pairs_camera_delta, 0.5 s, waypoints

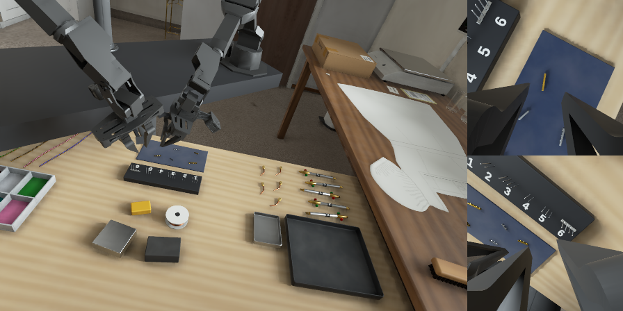R -227 -24 652, -8 54 84, -70 57 -43, 22. L -198 -42 773, -56 67 48, -16 -66 74, 28. Camera 558, 21 -75 -63

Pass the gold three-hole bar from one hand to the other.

R: position x=+18 y=-7 z=-16 rotation rx=+7.6 ry=+6.4 rz=+8.3 | L: position x=-5 y=+6 z=+8 rotation rx=+2.5 ry=+0.5 rz=-8.0
